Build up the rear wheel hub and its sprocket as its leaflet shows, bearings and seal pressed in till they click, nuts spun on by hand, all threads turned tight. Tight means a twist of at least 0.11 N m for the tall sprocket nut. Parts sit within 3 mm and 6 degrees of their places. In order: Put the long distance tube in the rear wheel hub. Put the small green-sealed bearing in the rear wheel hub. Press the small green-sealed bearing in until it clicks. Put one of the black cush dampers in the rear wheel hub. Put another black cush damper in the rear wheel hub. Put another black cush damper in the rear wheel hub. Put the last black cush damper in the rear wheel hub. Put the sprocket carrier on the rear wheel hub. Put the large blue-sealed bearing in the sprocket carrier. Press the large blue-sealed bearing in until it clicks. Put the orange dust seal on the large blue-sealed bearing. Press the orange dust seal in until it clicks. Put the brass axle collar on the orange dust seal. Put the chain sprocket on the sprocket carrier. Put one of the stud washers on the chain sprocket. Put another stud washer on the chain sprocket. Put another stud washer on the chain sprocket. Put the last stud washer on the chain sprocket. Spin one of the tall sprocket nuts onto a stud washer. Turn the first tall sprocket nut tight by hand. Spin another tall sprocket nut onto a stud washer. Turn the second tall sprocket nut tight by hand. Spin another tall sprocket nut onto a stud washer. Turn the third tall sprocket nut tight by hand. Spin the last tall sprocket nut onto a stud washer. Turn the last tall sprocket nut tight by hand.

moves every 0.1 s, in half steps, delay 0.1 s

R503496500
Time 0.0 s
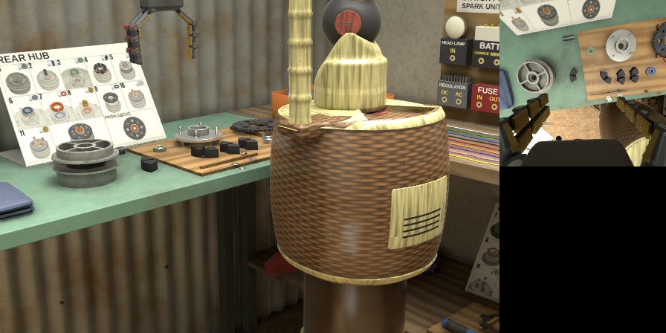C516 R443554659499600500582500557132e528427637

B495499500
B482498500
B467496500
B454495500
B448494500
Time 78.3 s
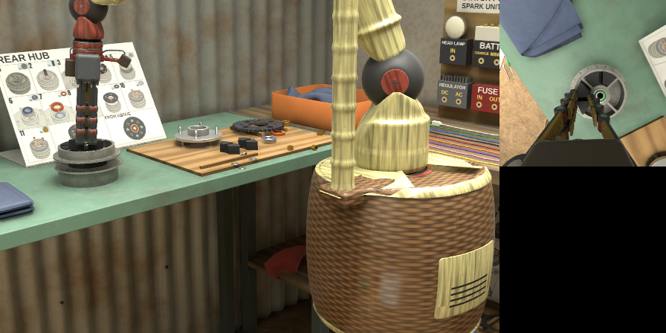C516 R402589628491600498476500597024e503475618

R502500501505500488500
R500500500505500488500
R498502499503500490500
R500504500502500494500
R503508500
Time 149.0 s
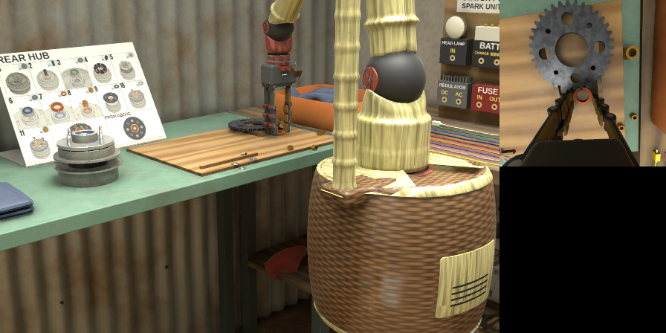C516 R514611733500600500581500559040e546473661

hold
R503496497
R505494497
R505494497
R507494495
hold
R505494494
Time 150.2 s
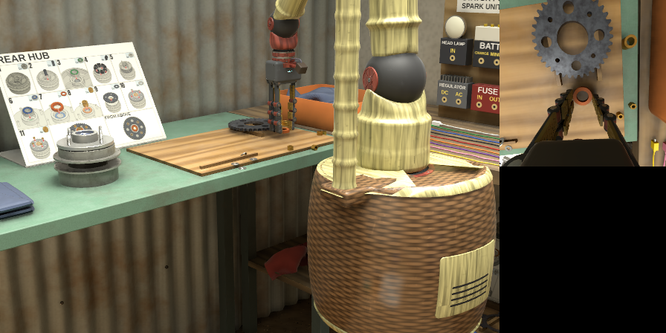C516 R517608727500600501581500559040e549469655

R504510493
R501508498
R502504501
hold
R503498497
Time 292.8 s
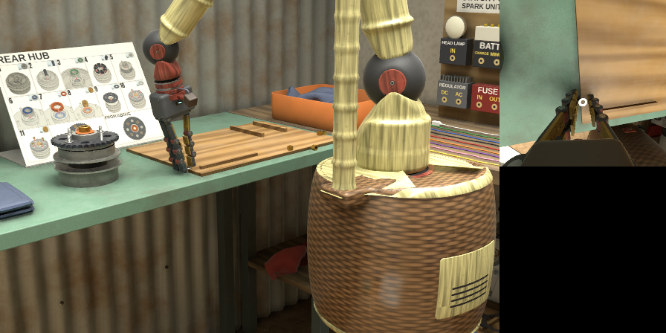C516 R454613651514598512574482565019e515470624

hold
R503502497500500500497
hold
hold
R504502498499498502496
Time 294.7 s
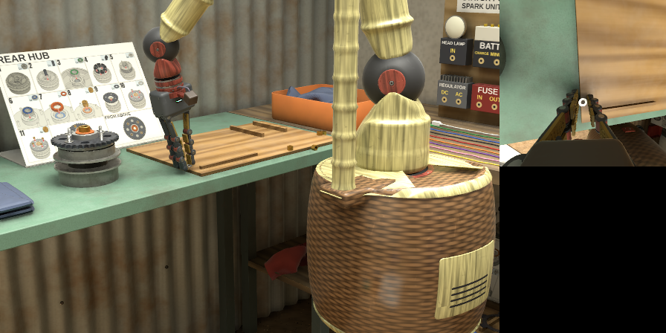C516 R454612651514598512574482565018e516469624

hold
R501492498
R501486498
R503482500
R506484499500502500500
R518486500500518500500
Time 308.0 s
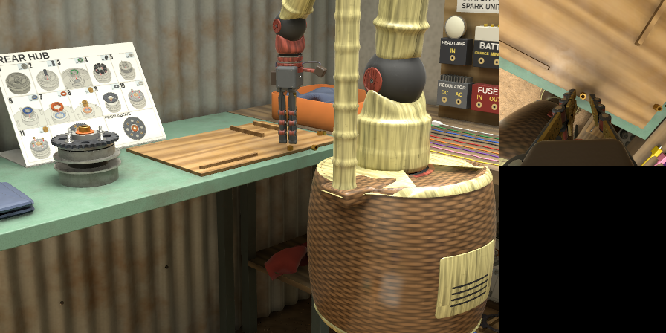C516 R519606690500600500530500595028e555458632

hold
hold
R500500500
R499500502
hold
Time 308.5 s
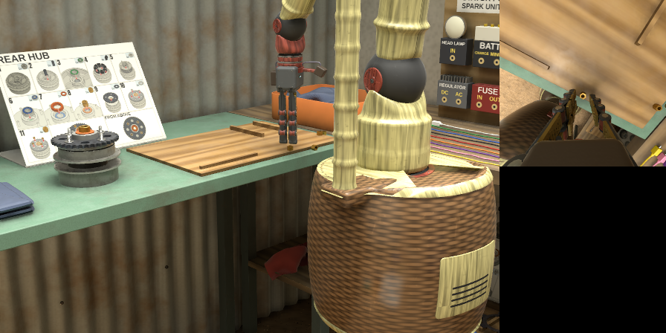C516 R519607690500600500530500595028e555458633

hold
hold
R503508500
R503518500
R503520500
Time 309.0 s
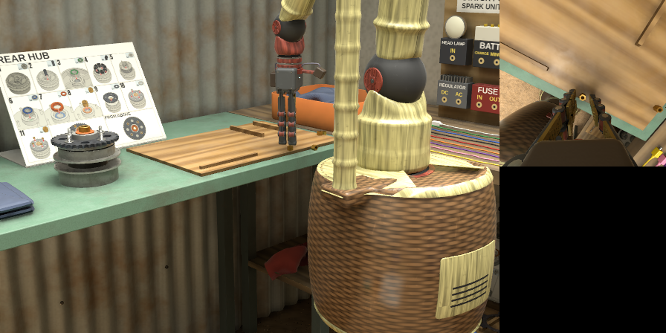C516 R518609690500600500530500595028e554459635

R503514500
hold
R503500497
hold
R501498498500500500482
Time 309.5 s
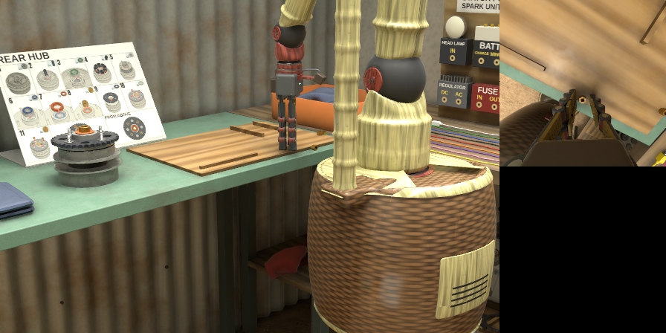C516 R518611690500600500530500595028e553459636

hold
hold
R503496500
hold
hold
hold
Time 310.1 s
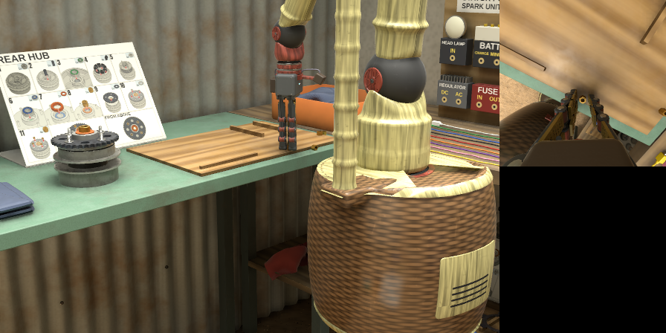C516 R518611690500600500530500595019e553459636

hold
hold
R503498500500500500496
R503498500500500500505
hold
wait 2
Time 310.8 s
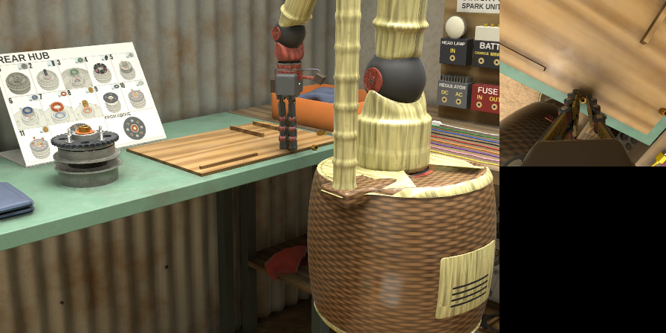C516 R518611690500600500530500595013e553459636

hold
hold
hold
R504498498
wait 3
R500464497500490500500
R497426497500480500500
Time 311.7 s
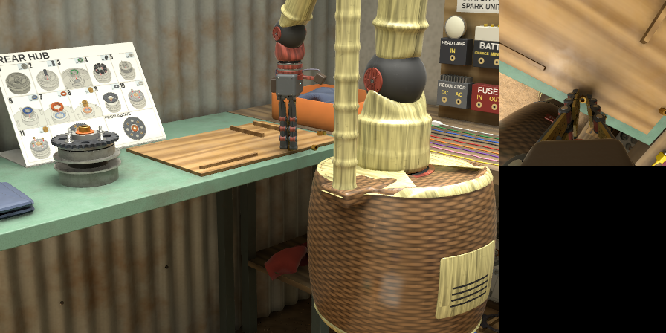C516 R519609690500600500528500596013e554459634

R488394495502464501500
R478384492500452500500
R454386483498442499500
R431400477497436500500
R408434467497432500500
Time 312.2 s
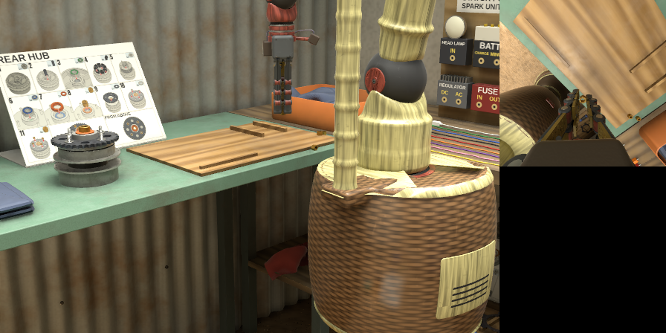C516 R510582686500600501486499599013e562452619

R390464460497430500500
R382486454497428500500
R381494453497424503500
R381498453499422504500
R382496454499422504500
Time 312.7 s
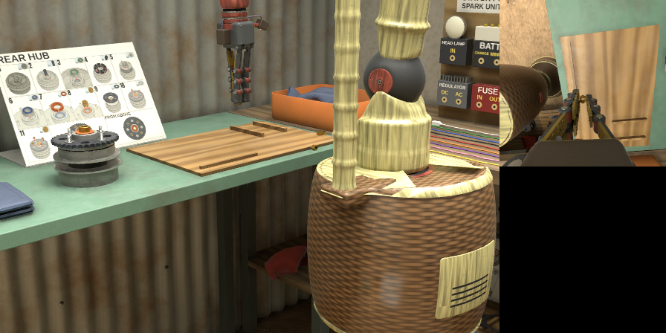C516 R483578677502600500434501575013e554453622

R381496453497422503500
R381496453497420503500
R379498454497420503500
R379498454499422504500
R381498453500422503500
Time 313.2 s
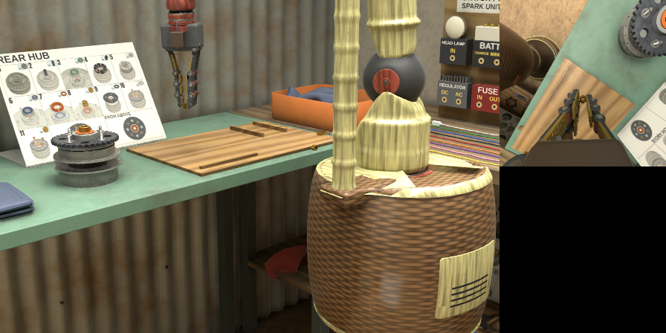C516 R451578665501600500401501515013e536457626

R381496453500424503500
R381496453497426503500
R381498453497428503500
R381498453499430502500
R381498453500434503500
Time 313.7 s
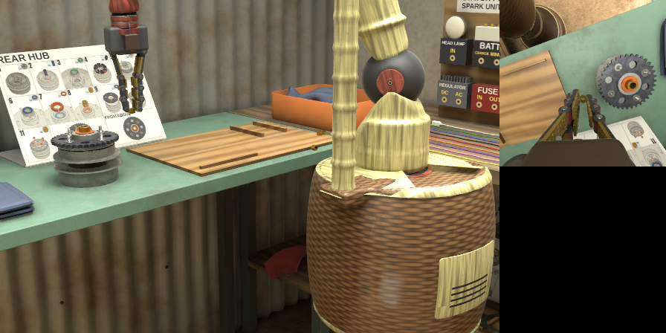C516 R417578653501600500416502446013e510469626

R384500455499440504500
R392504457497448503500
R412512466497460503500
R436520473500474503500
R467514486500488503500
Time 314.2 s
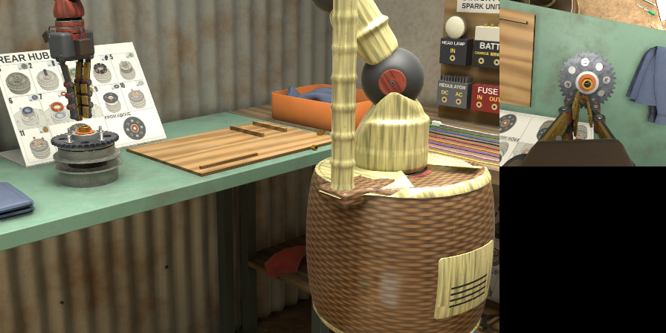C516 R393580644501600500443501418013e493480625

hold
hold
hold
R495502506
R487506510
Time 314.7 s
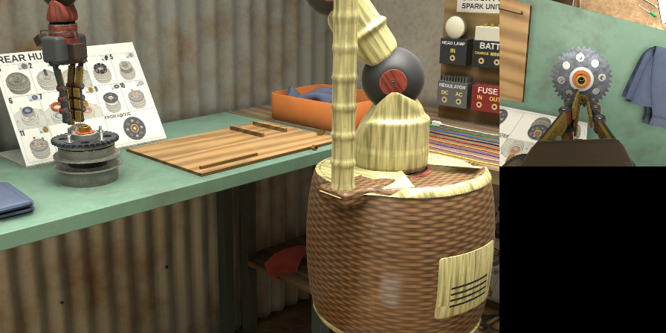C516 R390582643500600500445500416013e490484624

R491506508
R500502503
R507500498
R507500498
R504502498
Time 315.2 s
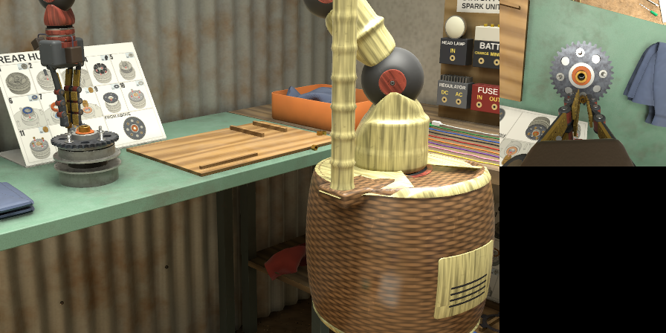C516 R389584644500600500445500416013e488485625

R503504500
R503504500
R503504500
R503502500
R504502498
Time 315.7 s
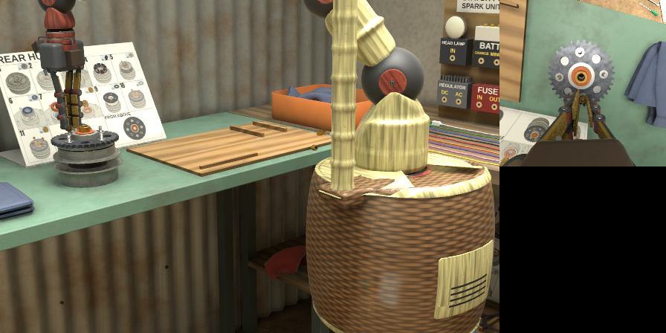C516 R388586644500600500445500416013e488486625

hold
hold
R503496500
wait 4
R504494501
hold
hold
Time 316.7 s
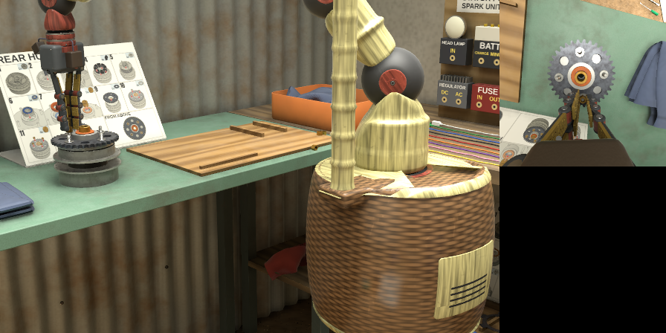C516 R388586644500600500445500416013e488486625

R504496498
hold
R504496498500500500510
R503496500500500500507
hold
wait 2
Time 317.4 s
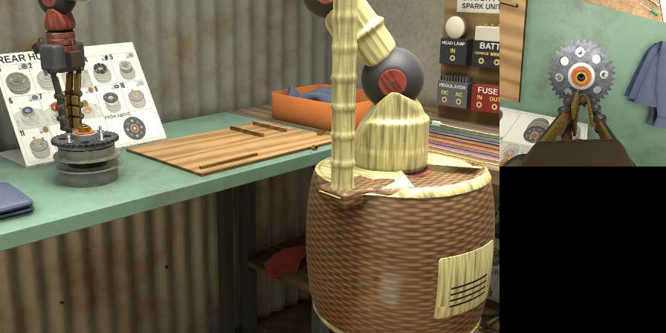C516 R388586644500600500445500416020e488486625

hold
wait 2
R502496501502536491500
R500496503504574483500
R499500502504592480500
R499500502502592478500
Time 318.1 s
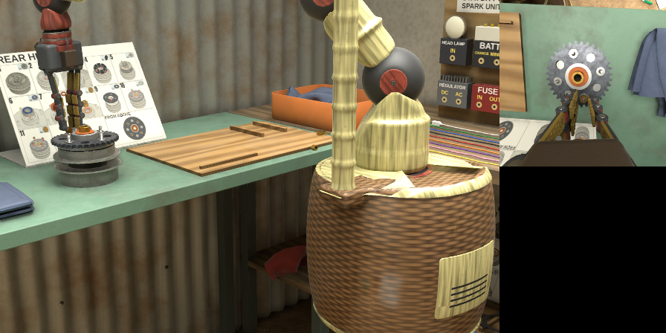C516 R388586645508600500421506439020e482492626

R500496503498592477500
R500496503494586479500
R502496501495556488500
R506496499497522495491
R505494497
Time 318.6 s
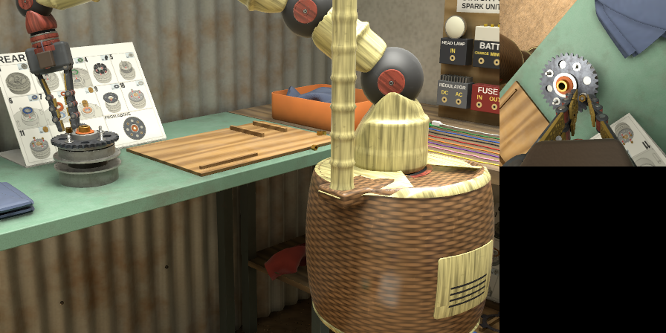C516 R387586645520597487402520499020e475502631

hold
hold
hold
hold
R503496500502508501500
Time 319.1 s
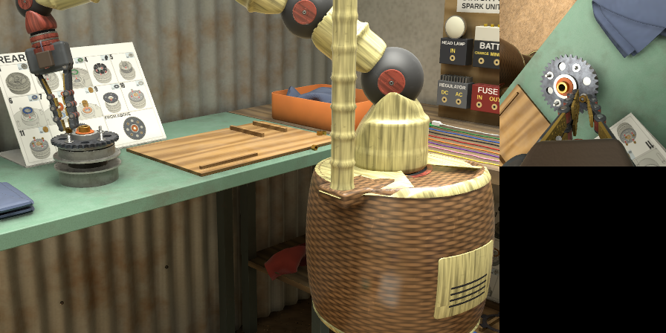C516 R387586645521597487402521499014e475503631

R503496500511544496500
R503496500519586490497
R503496500524608486500
R503496500524612486500
R503496500524612486500
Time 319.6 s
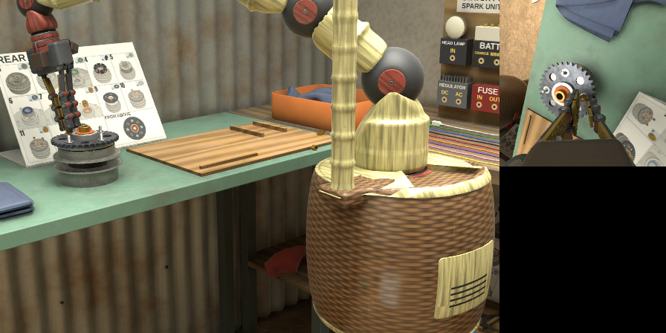C516 R387586645520597488421524557014e475503631

R503498500523612485500
R503498500523612485500
R503498500524614486500
R504498498524614486500
R504498498524612486500
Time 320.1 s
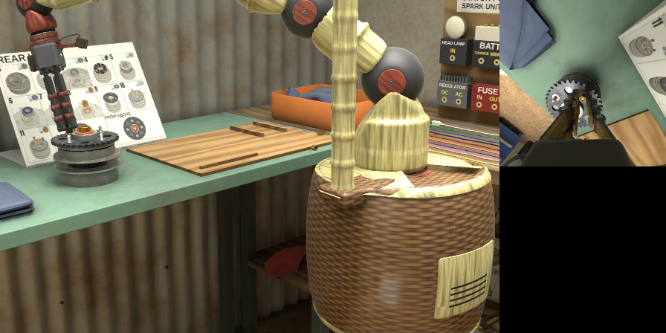C516 R387586645520597487500513599014e475503631

R504498498524612486500
R504498498524612486500
R504500498524614486500
R504500498524614486500
R504500498524612486500
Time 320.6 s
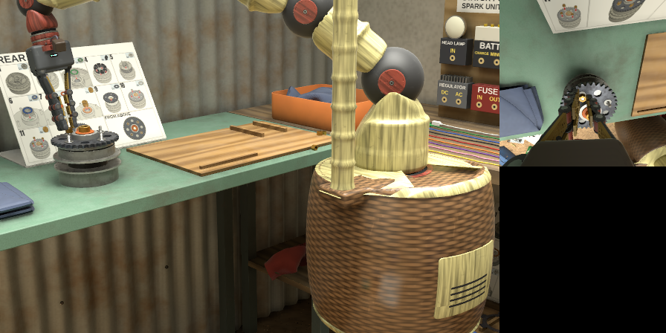C516 R387586645520597487590487543013e475502631

R504500498523612485500
R504500498523612485500
R504500498524612486500
R504500498526612485500
R504502498524614486500
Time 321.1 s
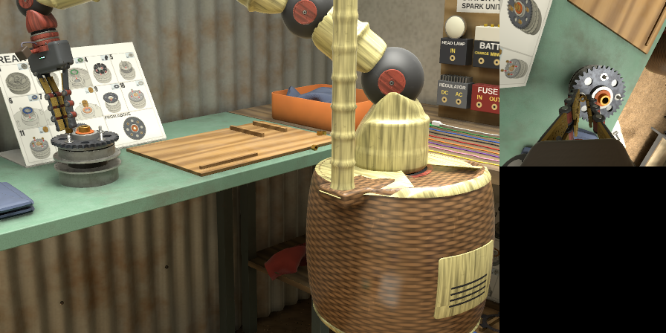C516 R387586645520597487580476445012e475503631

R504502498524614486500
R504502498523606488500
R504502498515568492500
hold
hold
